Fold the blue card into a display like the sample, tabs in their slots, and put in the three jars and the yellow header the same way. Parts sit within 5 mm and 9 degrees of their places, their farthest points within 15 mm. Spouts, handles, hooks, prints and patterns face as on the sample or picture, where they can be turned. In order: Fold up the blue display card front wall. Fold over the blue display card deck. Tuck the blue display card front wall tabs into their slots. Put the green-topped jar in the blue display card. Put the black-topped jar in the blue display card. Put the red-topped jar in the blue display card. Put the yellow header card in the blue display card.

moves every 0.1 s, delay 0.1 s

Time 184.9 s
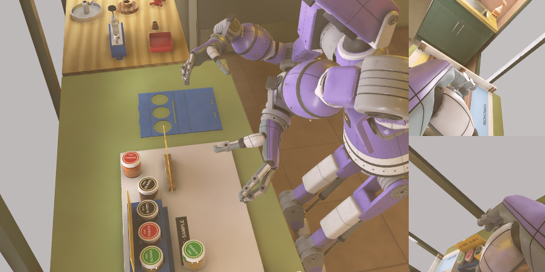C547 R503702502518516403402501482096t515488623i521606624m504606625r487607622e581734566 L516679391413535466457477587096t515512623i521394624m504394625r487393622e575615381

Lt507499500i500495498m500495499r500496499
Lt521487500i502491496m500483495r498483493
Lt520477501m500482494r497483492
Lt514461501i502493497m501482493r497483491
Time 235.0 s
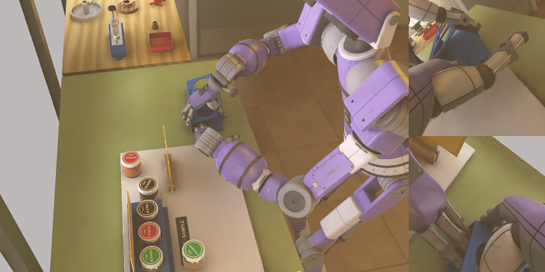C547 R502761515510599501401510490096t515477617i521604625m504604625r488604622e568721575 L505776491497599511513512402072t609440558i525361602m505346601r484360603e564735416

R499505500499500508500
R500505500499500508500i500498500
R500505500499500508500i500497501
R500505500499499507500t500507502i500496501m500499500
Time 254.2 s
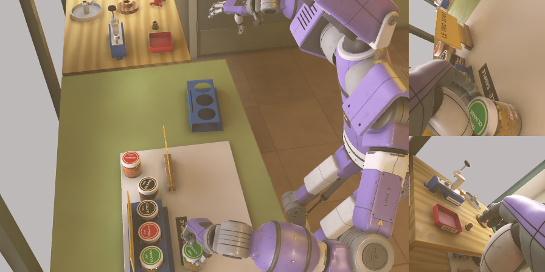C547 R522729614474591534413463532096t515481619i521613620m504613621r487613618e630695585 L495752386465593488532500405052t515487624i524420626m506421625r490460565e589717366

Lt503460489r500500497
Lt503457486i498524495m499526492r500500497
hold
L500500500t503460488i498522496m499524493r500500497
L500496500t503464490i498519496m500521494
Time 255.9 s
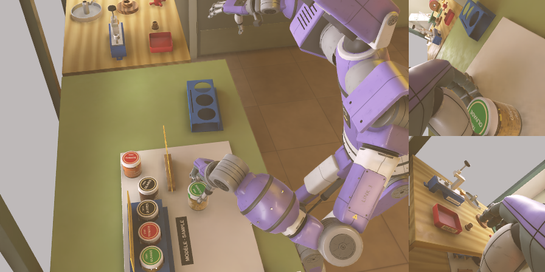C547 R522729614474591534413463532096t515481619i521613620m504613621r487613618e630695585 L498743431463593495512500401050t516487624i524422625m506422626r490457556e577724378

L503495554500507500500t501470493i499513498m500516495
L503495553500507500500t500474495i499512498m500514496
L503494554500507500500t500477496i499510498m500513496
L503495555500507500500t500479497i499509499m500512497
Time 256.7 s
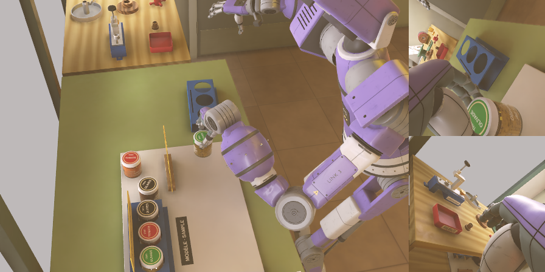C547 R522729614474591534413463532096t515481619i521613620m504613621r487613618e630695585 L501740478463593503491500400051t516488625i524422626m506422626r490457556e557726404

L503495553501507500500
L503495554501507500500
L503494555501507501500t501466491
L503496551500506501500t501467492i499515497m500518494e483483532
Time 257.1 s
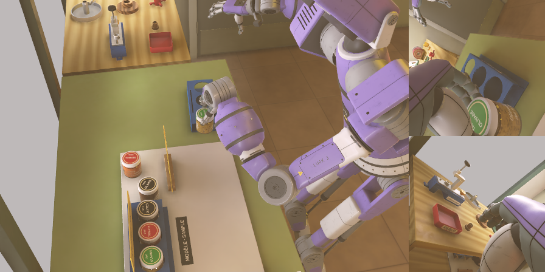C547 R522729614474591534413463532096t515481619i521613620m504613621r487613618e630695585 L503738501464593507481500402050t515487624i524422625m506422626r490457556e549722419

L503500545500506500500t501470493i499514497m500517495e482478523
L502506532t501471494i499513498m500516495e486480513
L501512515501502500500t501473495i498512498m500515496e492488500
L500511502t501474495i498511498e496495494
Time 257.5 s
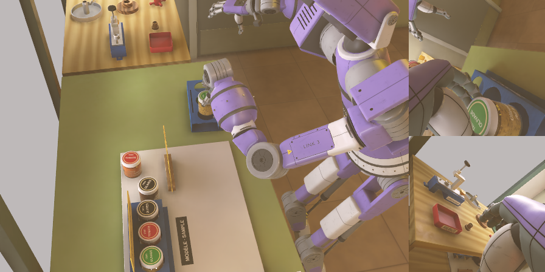C547 R522729614474591534413463532096t515481619i521613620m504613621r487613618e630695585 L504738519464593509473499404050t515487624i524422625m506422625r490457556e543715430

L500506498t500475495m500514496e499499495
hold
Lt501473495m500515496
Lt501470494i499513498m500516495
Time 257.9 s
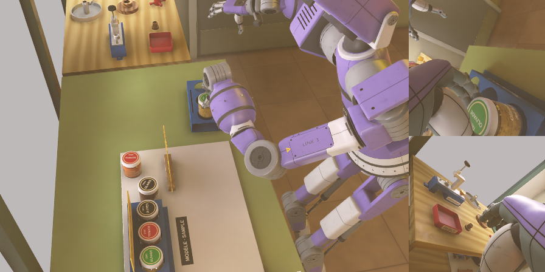C547 R522729614474591534413463532096t515481619i521613620m504613621r487613618e630695585 L504742521464593510473500404051t515488624i524422625m506422625r490457556e542713428

L500499500t501468493i499514498m499517495
L500500502500499500500e498497500
L501505503e497495498
L501513502500499500500e497495496
L500519500e497496494
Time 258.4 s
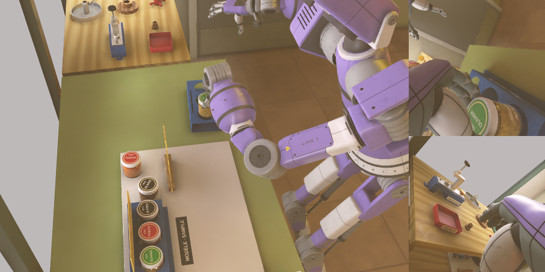C547 R522729614474591534413463532096t515481619i521613620m504613621r487613618e630695585 L504743522464593510473500404050t515487624i524422625m506422625r490457556e541712428

L500521500t501470494e497496495
L500518500e498496496
L500513500e498497497
L501507499e498496498
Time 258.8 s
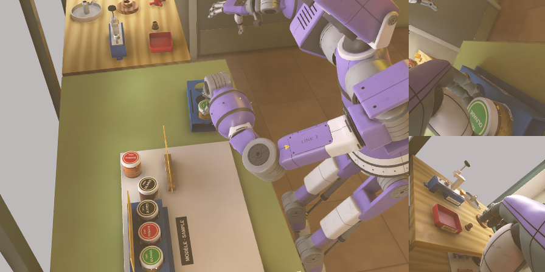C547 R522729614474591534413463532096t515481619i521613620m504613621r487613618e630695585 L504752522464593510474500403050t515488624i524422625m506422625r490457556e540711426

L501503499e497495498
L500500500e497495499
hold
hold
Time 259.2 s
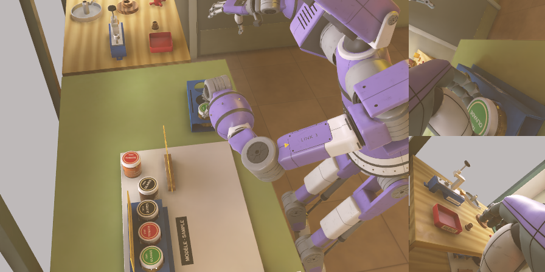C547 R522729614474591534413463532096t515481619i521613620m504613621r487613618e630695585 L504754522464593510474500403050t515488624i524422625m506422625r490457556e539709425

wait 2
Rt500501501i500498501m500499501r500493502
Rt500504503i501495503m501497502r500463500
Rt500506503i502494503m502495503r502434476
Rt501506503i502495503m502494503r503439450
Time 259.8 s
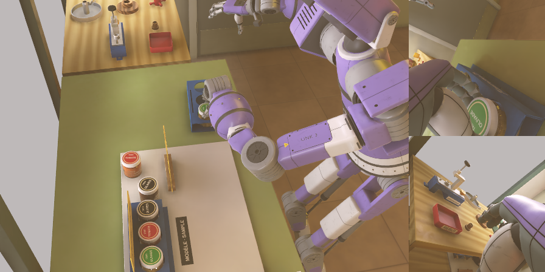C547 R522729614474591534413463532096t515482620i522611621m504612622r487601621e630695585 L504754522464593510474500403050t515488624i524422625m506422625r490457556e539709425

Rr505467453
Rr502492474
hold
Rr500500495
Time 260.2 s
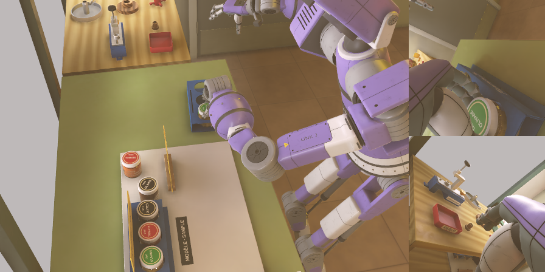C547 R522729614474591534413463532096t515487623i524606624m506606625r490540570e630695585 L504754522464593510474500403050t515488624i524422625m506422625r490457556e539709425

hold
hold
Re500508497
Re499521492
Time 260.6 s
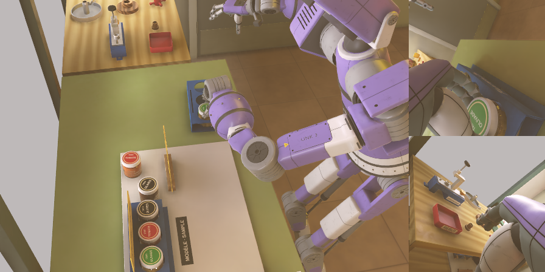C547 R522729614474591534413463532096t515488623i524606624m506606625r490540566e630695585 L504754522464593510474500403050t515488624i524422625m506422625r490457556e539709425

Re497530488
Re494533486
Re492533485
Re490532484
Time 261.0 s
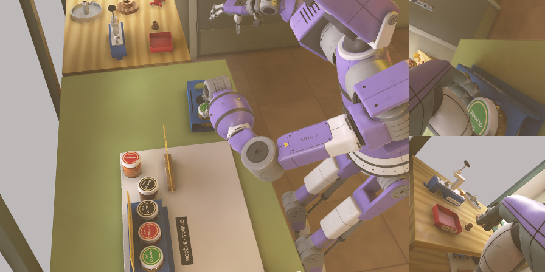C547 R522729614474591534413463532096t515488623i524606624m506606625r490540566e629706581 L504754522464593510474500403050t515488624i524422625m506422625r490457556e539709425

Re488532483
R500500499t500503501i500497501m500496500e486529484 L500500500t501479497i498509499m500512497
R498500493500499499500t500509501i500491501m500491500e490517491 Lt500494500i500503500m500503500
R494499484499497498500t500505502i500495502m500497501 L500498500t500501500i500499500m500499500
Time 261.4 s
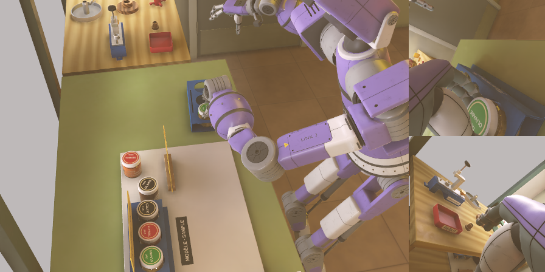C547 R521729613474591533413463532096t515489623i524604625m506604625r490540566e624719574 L504754522464593510474500403051t515488624i524422625m506422626r490457556e539709425

R490499471498494496500t500521503i500490502m500489500r500500498 L501492500500499500500t500501500i500499500m500499500e495492497
R486498459497492495500t499503500i500496500m500496500r499500500 L501485497500497500500t500501500i500498500m500498500e494489493
R483499452497491494500t500501499i500500499r500500501 L501479487502493500500t500502500i500497500m500498500
R482499449496490494500m500501500r500500501 L500478476503488500500t500505500i500494500m500494500r500501502
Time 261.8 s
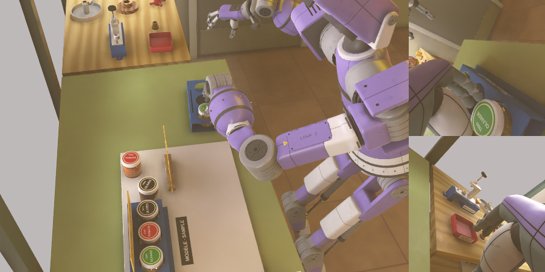C547 R518728602476593529409469526075t515504626i523594628m506595625r490540565e620720575 L505751521464593509476500403055t515490625i524420625m506420626r490457556e538706424

R482499448496490494500i500501499 L499484461504484499500t500509500i500489500m500489500r500501505
R482499448496490493500t500513501i500494501m500493500r500500499 L498490451504482499500m500489500r500503506
R482499448496490493500t499500500i500497500m501500500r501500500 L497494446504482500500r500502506
R481498448496490493500m500501500r501500500 L497494446504482500500t500501500r500501505
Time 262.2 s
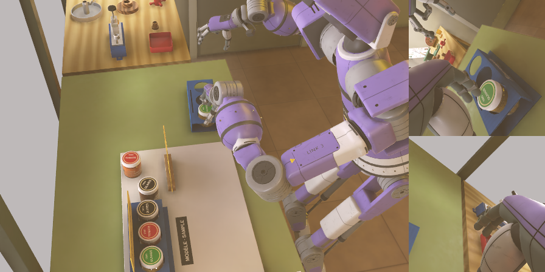C547 R509728577483596520403480512074t515504625i523594626m506592625r490540566e609717582 L504743503462592506501507400074t515498625i524409626m506409626r490460561e540708409

R482499449496490494500t500493499r500500501 L497494448504482500500r500500504
R482499449496490494500r499500500 L497494448504482500500
R482499448496490494500 L497493446505481500500
R481498448496490494500 L497493446505481500500
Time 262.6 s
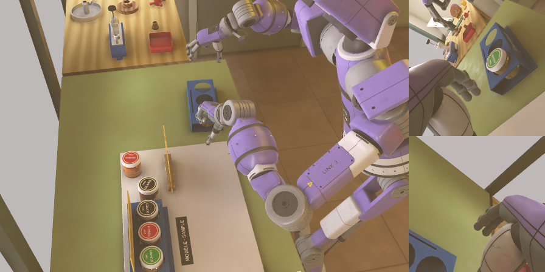C547 R501728555489599513401489499081t515498624i524595626m506595625r490540566e591710589 L502740481461592502527513405076t515499625i524408625m506407626r490460566e550711390

R482499450496490494500e449483498 L497494447504482500500e529495465
R483499453496491494500e453503485 L497494450503483500500
R482499450495490494500 L497494449504483500500
R481499447494489495500 L497493447504483501500
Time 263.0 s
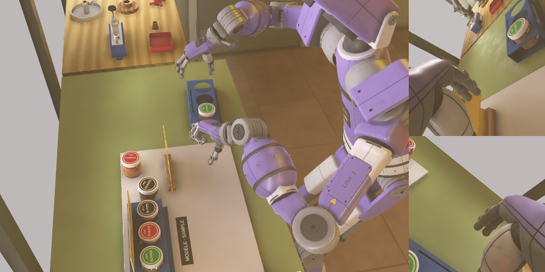C547 R494728534497600508401498486082t515498624i524595626m506595625r490540566e570703588 L501737458461592497551519416076t515499625i524408625m506407626r490460566e563709375

R481499446494489496500e459516466 L497493446504483501500
R482499448493489497500e464512466 L497494447504484502500
R482499449493489497500 L497494447504484502500
R482500448493490496500 L497494447504484502500
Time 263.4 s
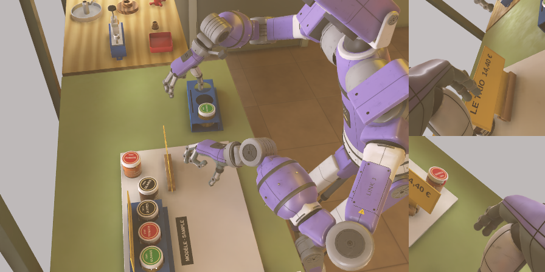C547 R487727514502600500404502472082t515498624i524595626m506595625r490540566e552711574 L499735438460592495567525430076t515499625i524408625m506407626r490460566e577705363

R482499449493490497500 L497493447504484502500
R482499449493490497500 L497493446504483502500
R482499449493490497500 L497493447504483502500
R482499449493490497500 L497493448504484502500
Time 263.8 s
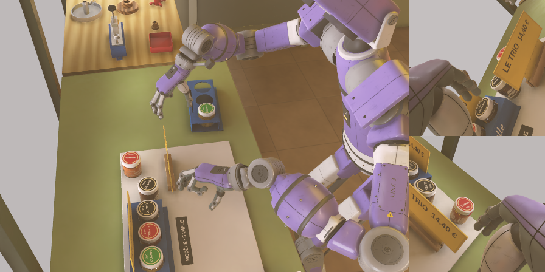C547 R478727489510599490411504455082t515498624i524595626m506595625r490540566e539714557 L497732412460591490582531453076t515499625i524408625m506407626r490460566e590698355

R481500448493489497500 L497494449504484502500
R481500449494490497500 L497494454504486502500
R482499450494490497500 L498496466503490501500
R482499450493490497500 L498497478502493501500
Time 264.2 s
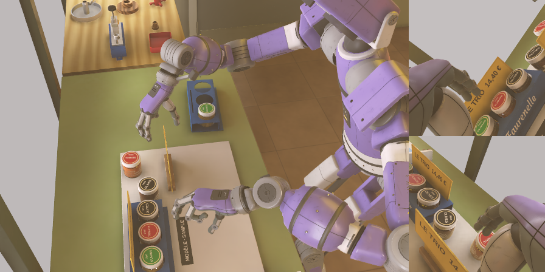C547 R470727467517597483419504441082t515498624i524595626m506595625r490540566e529712540 L496729391460591487590536474076t515499625i524408625m506407626r490460566e600691351

R482502451493490497500 L499499490
R483506454493491497500
R486519463493492498500
R490531475494493499500
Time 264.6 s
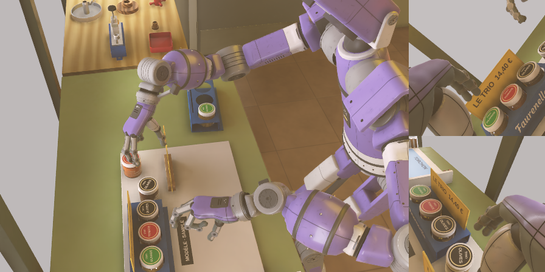C547 R463728446525594477429502430082t515498624i524595626m506595625r490540566e523706520 L496728387460591487590537478076t515499625i524408625m506407626r490460566e602688350

R495530488
R498521497
R499511501
R500505501
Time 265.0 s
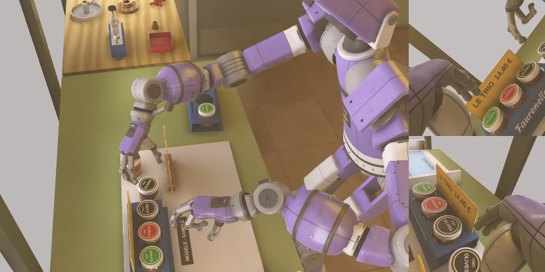C547 R461739441527593475433500426082t515498624i524595626m506595625r490540566e523706513 L496728388460591487590537478076t515499625i524408625m506407626r490460566e601689350

R500501500500500500500
hold
hold
R500504500t500504500i500498500m500497500
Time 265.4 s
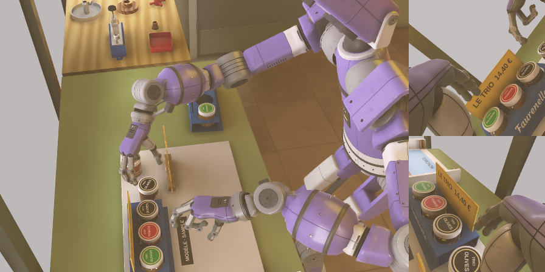C547 R461740441527593475433500426082t515498624i524595626m506595625r490540566e524706513 L496728388460591487590537478076t515499625i524408625m506407626r490460566e601689350

R500510498t500505500i500496500m500495500
R500518495i500496500
R500524494t500506501i500498500
R500522495t500514500i500494500m500494499r500500498
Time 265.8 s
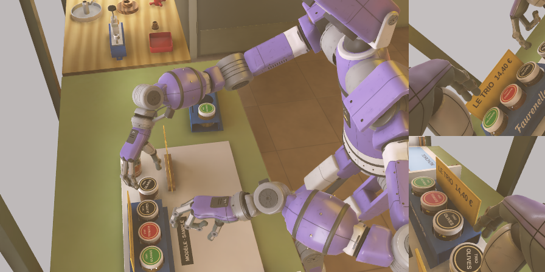C547 R461744440527593475433500426074t515503624i524592626m506591625r490540566e524707511 L496728388460591487590537478076t515499625i524408625m506407626r490460566e601689350

R500517497t500499500i500499500m501500500r501500500
R500511499m500501500
R500507499t500492500r500500501
Rt500497500m500501500
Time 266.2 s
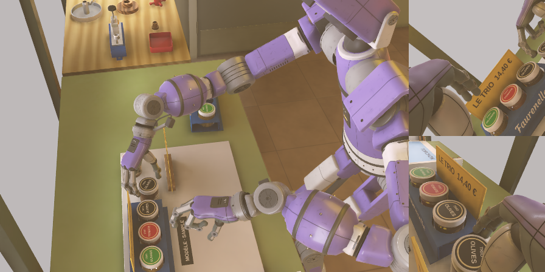C547 R461752439527593475433500426070t515505625i524590626m506590625r490540566e525708509 L496728388460591487590537478076t515499625i524408625m506407626r490460566e601689350

R500501500500500499500
hold
hold
Rt500502500i500498500m500497500
Rt500508500i500492500m500492500
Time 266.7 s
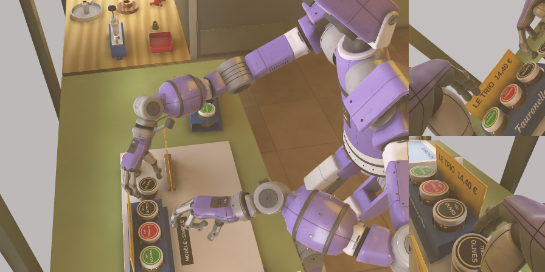C547 R461752438528593475433500426072t515503625i524590626m506590625r490540566e525708508 L496728388460591487590537478076t515499625i524408625m506407626r490460566e601689350

Rt500511500i500489500m500488500
Rt500511500i500489500m500489500
Rt500509500i500495500m500495500
Rt500506499
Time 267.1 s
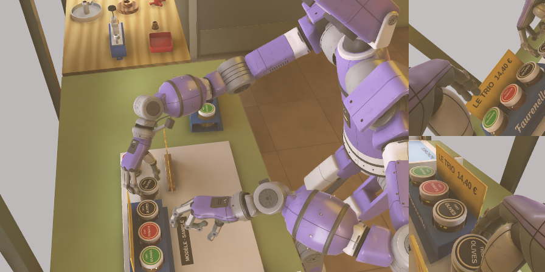C547 R461752438528593475433500426053t515512625i524580626m506579626r490540566e525708508 L496728388460591487590537478076t515499625i524408625m506407626r490460566e601689350

Rt501523496i499490498m500490497r500500498
Rt503539489i498481496m499482494r500500497
Rt504542487i498479495m499480493
Rt504544486i498476495m499477493r500500497
Rr500500497
Rt503541487i498477495m500478494
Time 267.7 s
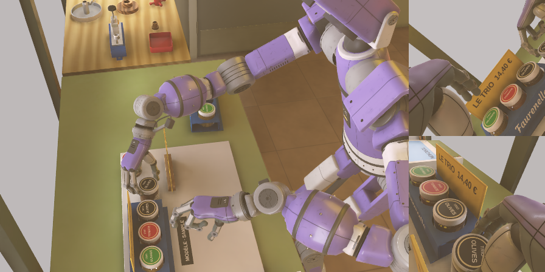C547 R461752439528593475433500426049t515514624i523579625m506579625r490540563e525708508 L496728388460591487590537478076t515499625i524408625m506407626r490460566e601689350

R501498500t503537490i498480497m500481495r500501497
R501492500t502531493i499483497m500484496
R500483500t502525495i499486498m500487497r500501497
R499467500500498501500t501521496i499488498m500489497r500501497
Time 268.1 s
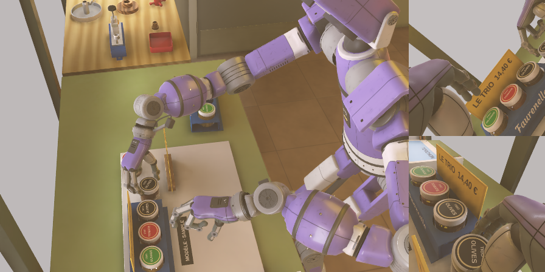C547 R461751439528593475433500426050t515514625i523579625m506578625r490541559e525708509 L496729388460591487590537478076t515499625i524408625m506407626r490460566e601689350

R499453500500497500500t501518497i499490499m500490498
R499446500499496500500t501517498m500491498r500501499
R500444501500496500500t502524496i499487498m500488497
R502449505500495500500t503533492i499483497m500484496r500501500
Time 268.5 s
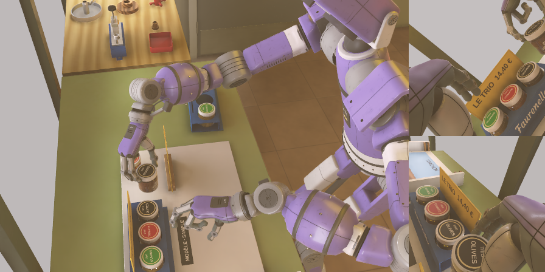C547 R461734439529593475435500424051t515513624i524579626m506578625r490542556e522703510 L496728388460591487590537478076t515499625i524408625m506407626r490460566e601688350

R504456512500495500500t503539489i498481496m500482494
R508471525500495500500e495495522
R511483536500496499500t503538490i498481496
R514495547500496499500t503535491i499482497m500483495
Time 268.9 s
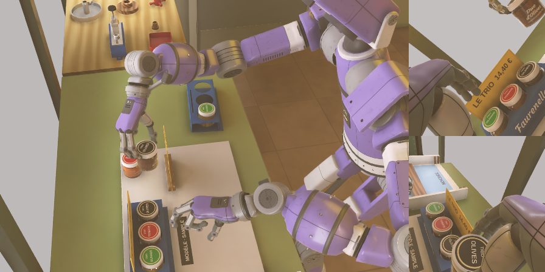C547 R463716444530593478441500419050t515513624i523579625m506578625r490543556e519696514 L496729388460591487590537478076t515499625i524408625m506407626r490460566e602689350

R516500552499495499500t503532492i499483497m500484496 L500499500
R516503552500495499500t502528494i499486498m500486497
R516503554500495500500t502525495i498487498m500488497
R517504554500495500500t502522496i499489498m500489497
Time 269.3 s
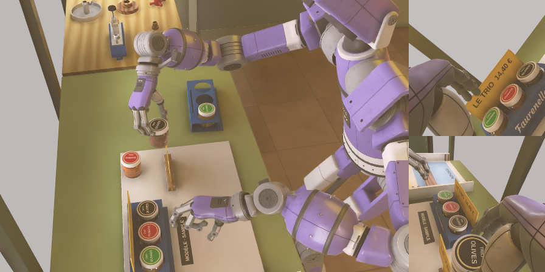C547 R469715462531593479445500416050t515513624i524578625m506578625r490543556e522703531 L496728388460591487590537478076t515499625i524408625m506407626r490460566e602689350

R517504554500495499500t502521497
R516503553500496499500
R516503552500496499500t503525495i498488498m500488497
R516504552500495499500t503531493i498486498m500486496
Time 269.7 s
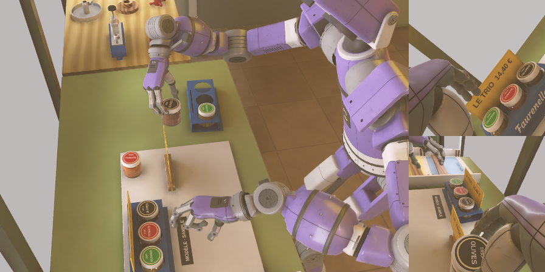C547 R476717485532593481451499413051t514512624i524578625m506578625r490543556e529708547 L496728388460591487590537478076t515499625i524408625m506407626r490460566e602688350

R516504553500495499500t504535491i498484497m500484495
R516503554501495500500t504539490i498481497m500482495e520497535
R516503553501495500500t504538490e522489539 Le499497499
R516503553500496499500t503536491e522487537
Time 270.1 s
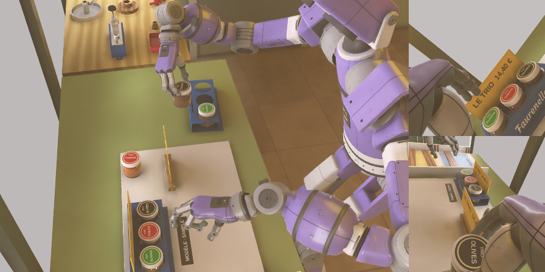C547 R484719510534593484458500409050t515513624i523578625m506578625r490543556e537708562 L496729388460591487590537478076t515499625i524408625m506407626r490460566e602689350

R516502552500496499500t503533492i499483497m500484496e523485534
R516503552500495499500t503529494i499485497m500486496e523484531
R516502553500495500500t502526495i499487498m500488497e522484527
R516503551500496500500t502524496i498489498m500489497e521483524
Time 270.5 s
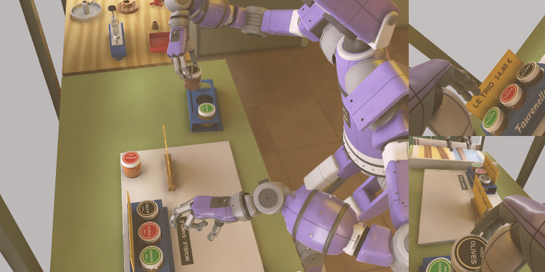C547 R492720533535593486464500407050t515513624i524578626m506578625r490543556e548702577 L496728388460591487590537478076t515499625i524408625m506407626r490460566e601688350

R515504549501496500500t502522496m500490497e519481522
R512513541501495499500t502521497i499490499e515488514
R509525531501495499500t502524496i499488498m500489497
R504536515500496500500t503531493i499485497m500486496
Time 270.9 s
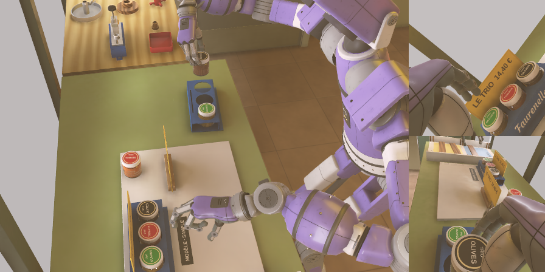C547 R498723553536593488470500405051t515513624i523579626m506578625r490543556e556695586 L496729388460591487590537478076t515499625i524408625m506407626r490460566e601688350

R501542504500497500500t503534492i498483497m499484496
R500536499t503535491m499484495
R500523500
R500510500
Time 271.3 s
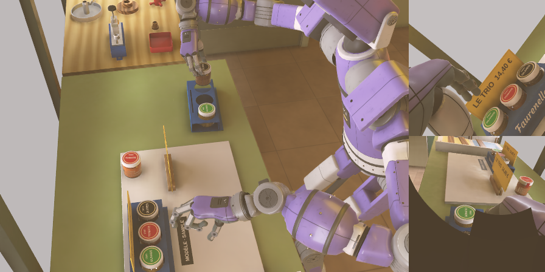C547 R499739557537592490474499403050t515513624i523578625m506578625r490543556e557700584 L496728388460591487590537478076t515499625i524408625m506407626r490460566e601688350

Rt503533493
Rt503531493i499484497m500485496
Rt502528494i499486497m501487496
Rt502525495i499487498m501488497
